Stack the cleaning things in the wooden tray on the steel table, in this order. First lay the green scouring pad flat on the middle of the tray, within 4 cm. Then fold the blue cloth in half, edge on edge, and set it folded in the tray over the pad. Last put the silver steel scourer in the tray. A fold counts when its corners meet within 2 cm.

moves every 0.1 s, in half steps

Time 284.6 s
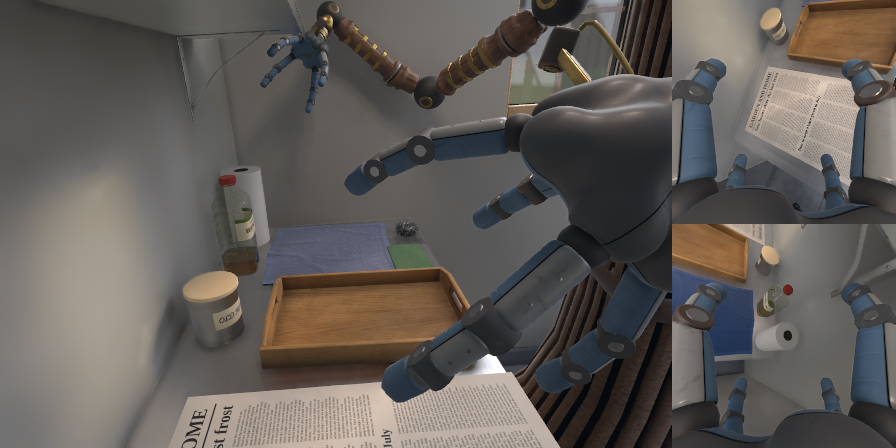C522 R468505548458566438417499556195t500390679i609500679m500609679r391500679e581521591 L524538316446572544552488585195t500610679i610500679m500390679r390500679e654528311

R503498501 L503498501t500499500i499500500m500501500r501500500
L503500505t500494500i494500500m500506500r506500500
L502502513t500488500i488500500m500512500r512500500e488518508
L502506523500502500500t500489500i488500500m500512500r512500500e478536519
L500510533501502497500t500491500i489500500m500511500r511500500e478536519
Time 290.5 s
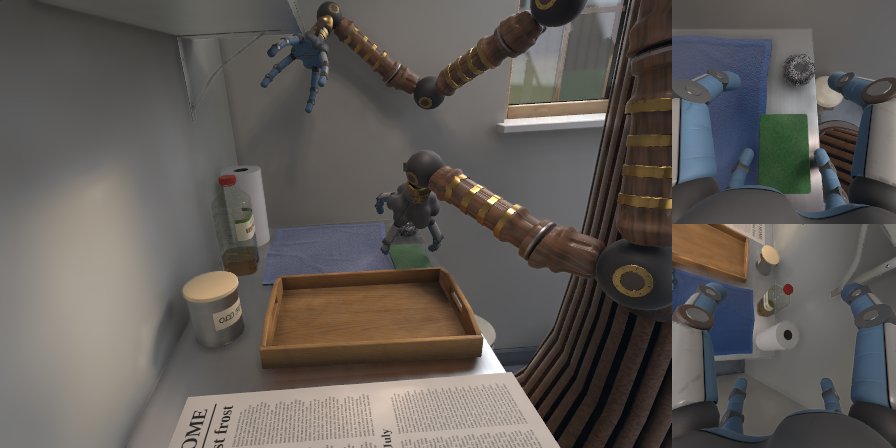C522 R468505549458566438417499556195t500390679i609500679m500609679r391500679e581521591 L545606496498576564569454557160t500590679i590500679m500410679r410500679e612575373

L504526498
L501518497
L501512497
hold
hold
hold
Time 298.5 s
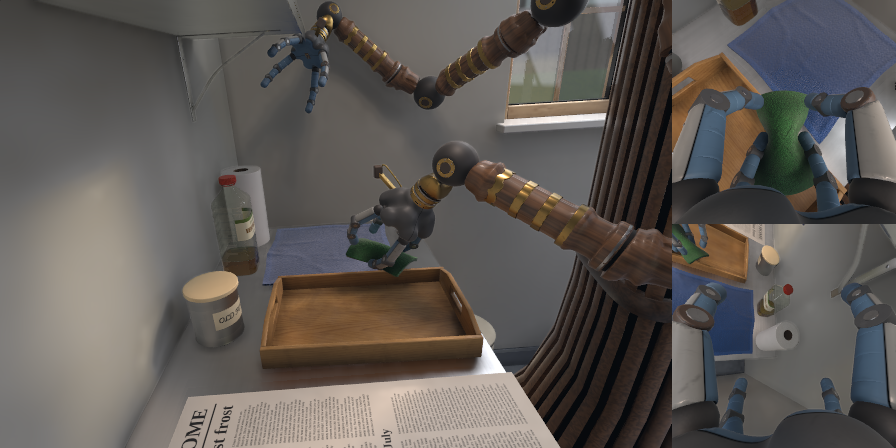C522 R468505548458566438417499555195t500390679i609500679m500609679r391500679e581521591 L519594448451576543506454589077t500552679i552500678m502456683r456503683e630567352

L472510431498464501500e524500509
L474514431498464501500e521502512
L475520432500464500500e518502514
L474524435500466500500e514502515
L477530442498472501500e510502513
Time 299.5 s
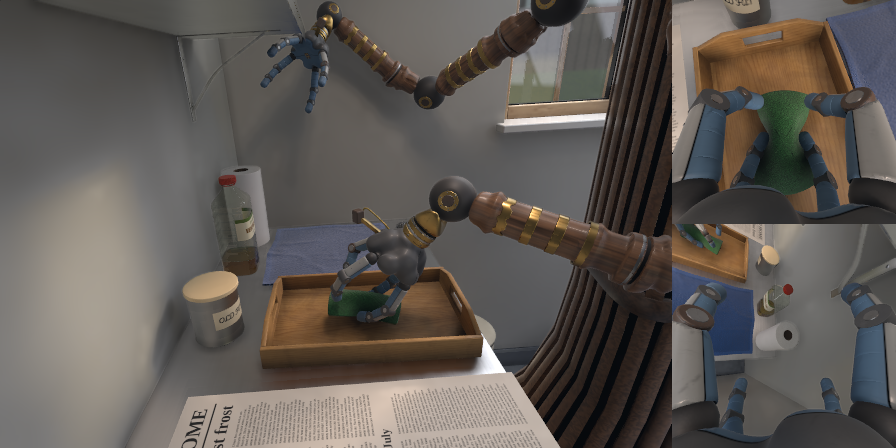C522 R468505548458566438417499555195t500390679i609500679m500609679r391500679e581521591 L506608418437577514462454581077t500552679i552500678m502456683r456503683e640567357

L501516497e503504512
L501510497
hold
hold
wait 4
L503498501
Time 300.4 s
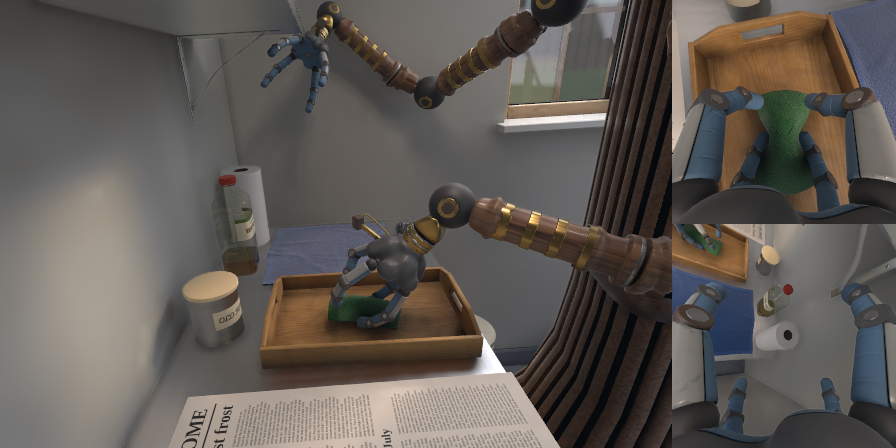C522 R468505548458566438417499556195t500390679i609500679m500609679r391500679e581521591 L506611418437577514462455581077t500552679i552500678m502456683r456503683e641568358

hold
hold
L501500497
Lt500496500i497500500m497495495r495497495
L495496504t500502500i503500500m497488494r487496494
L492494511t500508500i509500500m497480494r480496493
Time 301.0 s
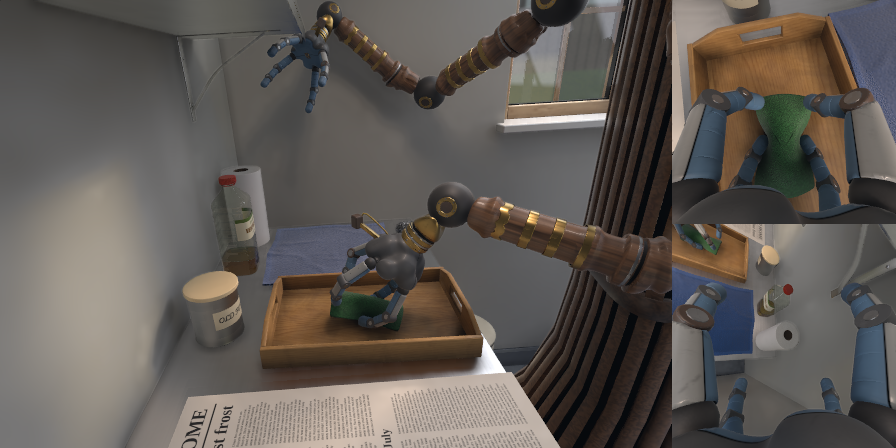C522 R468505548458566438417499556195t500390679i609500679m500609679r391500679e581521591 L505611419437577514462455581083t500552679i552500678m500449678r449500678e640568359

L491492509t500514500i514500500m498476496r475497495
L493492503m499479498r479499497
L496494500m499486499r485499499
Lm500493500r493500500
Lm500498501r498500501
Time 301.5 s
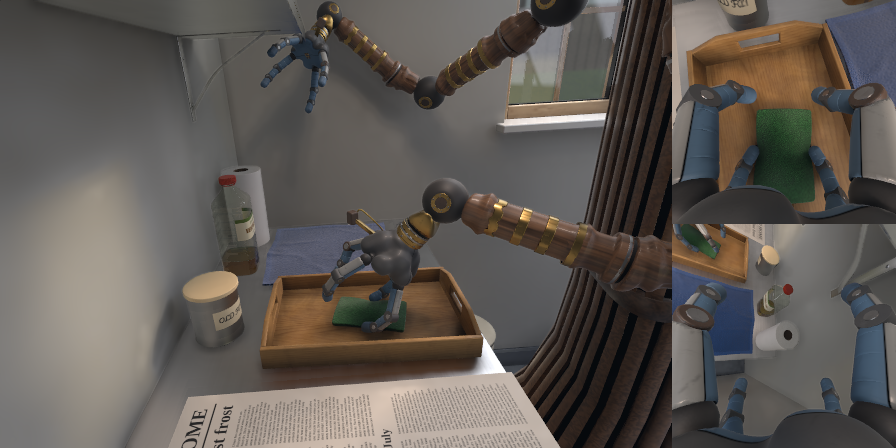C522 R468505549458566438417499555195t500390679i609500679m500609679r391500679e581521591 L503610420437577514462455581119t500564679i564500678m499426676r426499675e638569361

Lm500501502r501500502
Lm500503502r503500503
Rt500501500i499500500m500499500r501500500 Lt500504500i504500500m500501502r502500503
Rt500507500i494500500m500494500r506500500 L497498499t500509500i509500501m500496502r496500503
Rt500512500i488500500m500488500r512500500 L491494500t500514500i514500500m499489501r488500501
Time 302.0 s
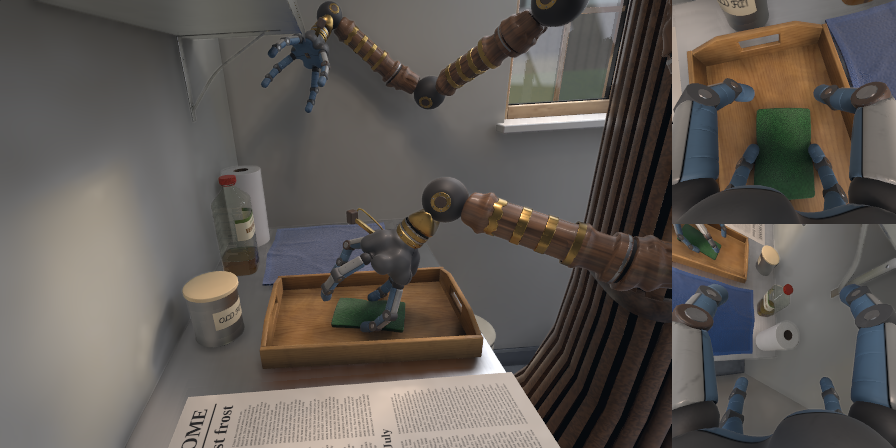C522 R468505548458566438417499556191t500395679i605500679m500605679r395500679e581521591 L503609420438577514462455581125t500570679i570500679m500425678r426500679e638569361

Rt500511500i489500500m500489500r511500500 L489492501t500513500i514500500m499486501r485500501
Rt500508500i489500500m500489500r511500500 L491492500i509500500m499487500r486500500
Rt500505500i489500500m500489500r511500500 L495494498
Rt500505500i489500500m500489500r511500500 L497494499m500494500
Rt500506500i489500500m500489500r511500500 L500482500m500497500
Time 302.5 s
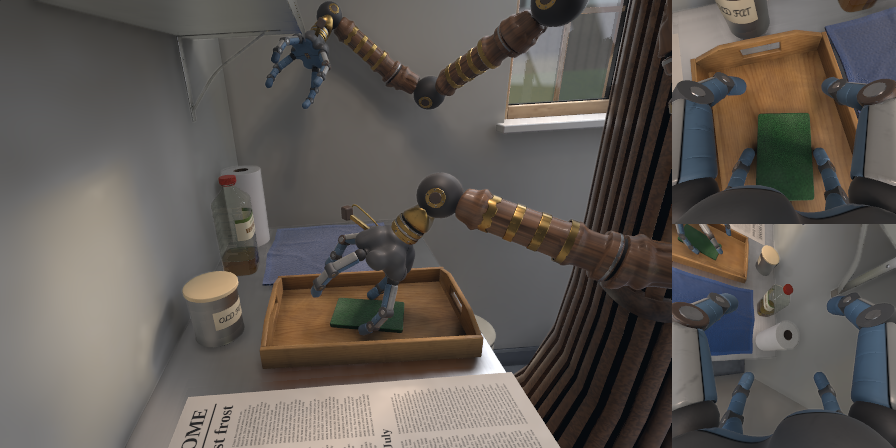C522 R468505549458566438417499556160t500408679i587500679m500587679r413500679e581521591 L501607421438577514462455581150t500581679i581500679m499411679r412500679e636570363

Rt500507500i491500500m500491500r509500500 L502464499m500503500r501499500
Rt500508500i496500500m500496500r504500500 L502448499m500507500r506500500e487504506
Rt500508500i497500500m500497500r503500500 L502436499r507500500e480506509
R503504496t500501500i494500500m500494500r506500500 L503450505498502501500
R506512495t500497500i501500500m500501500r499500500 L504478518495506503500r503500500
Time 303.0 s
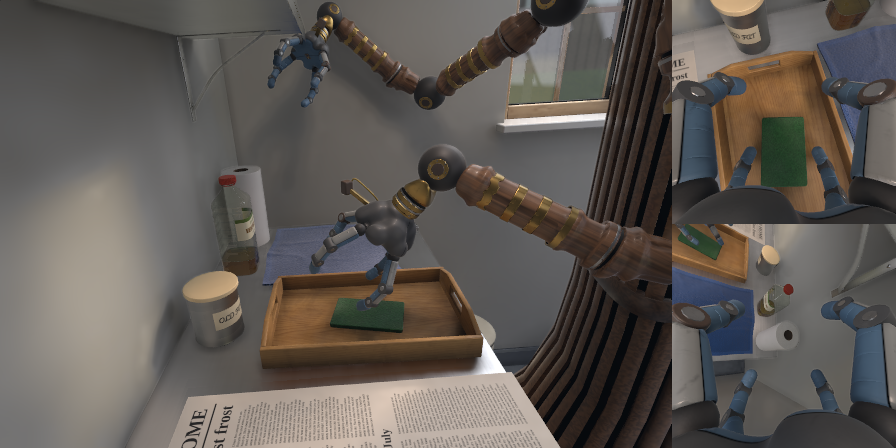C522 R468505548458566438417499555143t500417679i580500679m500580679r420500679e581521591 L501594421437577514463455581144t500581679i581500679m499417679r417500679e633571365

R510524493503502501500t500502500i500500499m500500499r500500499 L509494538486512504500
R511534490505502502500t500508500i491500500m500491500r509500500 L514496558480520505500
R514548487507502501500t500503500i500500499m500500499r500500499 L517494567476524505500
R514560482509502500500t500502499i501500500m500501500r499500500 L517496574474524506500e464510522
R513570476509502500500r495500500 L516496576474524506500e463510524
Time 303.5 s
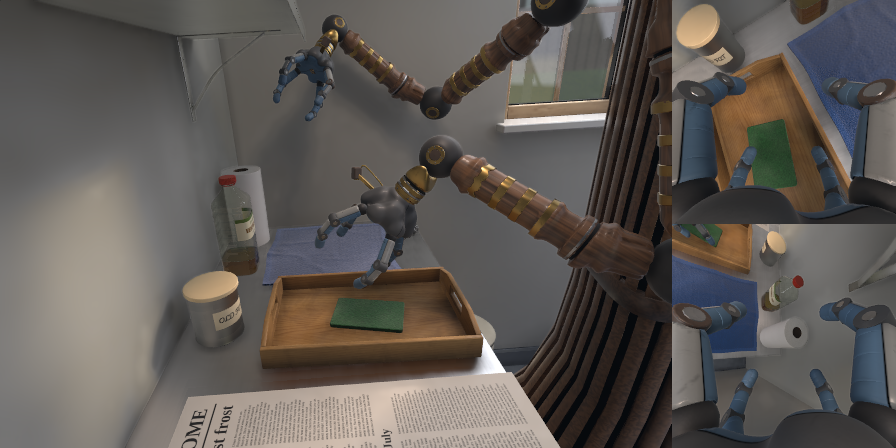C522 R471519546456569443418495557139t500420679i578500679m500578679r422500679e586529588 L504593439436576510483473595144t500581679i581500679m499418679r418500679e627573368

R512580470512504501500t500501500 L516496575476526505500e466512532
R509584463514506502500i501500500m500501500 L517496574476526505500
R504586456516506501500e519544471 L519496573477526507500
R497584451518506500500e514536469 L517494574477526507500
R492584446518506500500e508534465 L517496574474526506500
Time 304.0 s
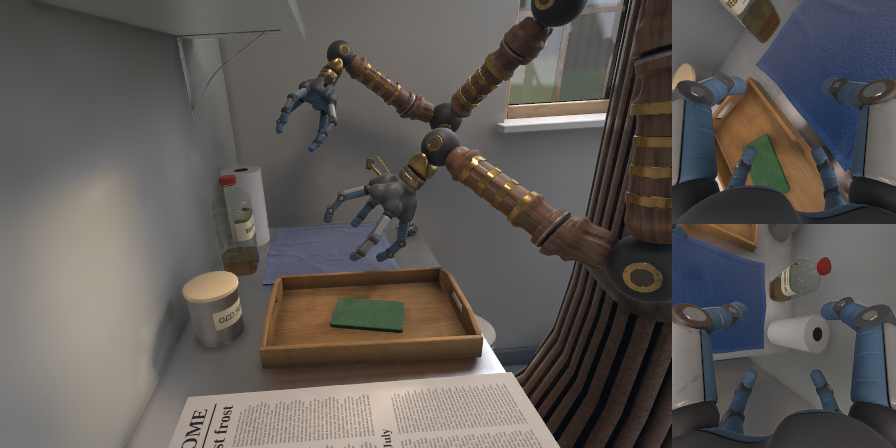C522 R471543535452576456421485560139t500420679i579500679m500579679r420500679e593542580 L509592460434574508508496600144t500581679i581500679m499418679r418500679e619576378

R487582440519506502500e502532462 L517494574474526506500
R482582438519506502500e496528460 L517496574476526505500
R481578436519506502500e492524460 L517494574476524505500
R481578436521508501500e490522460 L517496574476524505500
R481578436521508501500e487520459 L517496574477526507500
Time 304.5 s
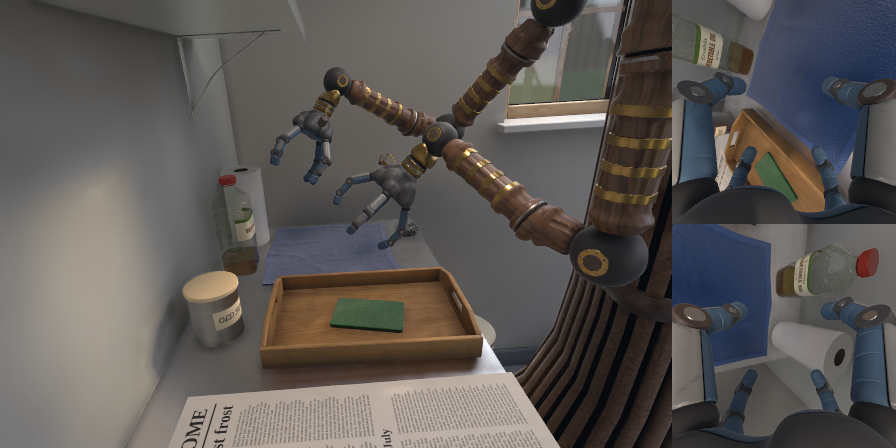C522 R465566519449582473425474561139t500421679i579500679m500579679r420500679e592550569 L513591481432573506531521593144t500581679i581500679m499418679r418500679e613577393

R480576439520506504500e486516460 L517496574477526507500
R484568443517506503500 L519494573476526505500
R486560451514506502500 L517494574474526506500
R487548459512504503500 L516494572477526507500
R491540467510504502500 L517496567478524506500
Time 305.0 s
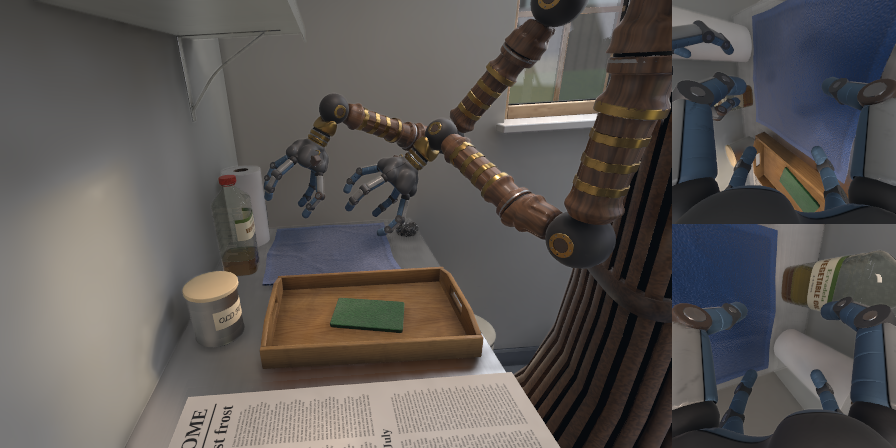C522 R461583507447584487428464559139t500421679i579500679m500579679r420500679e589554559 L517590501429570506550544574144t500581679i581500679m499418679r418500679e610577408

R494528474507504501500 L514496553482518504500
R496518482505502502500 L510496535487512502500
R500508491 L506496517494508501500
R502502495
hold
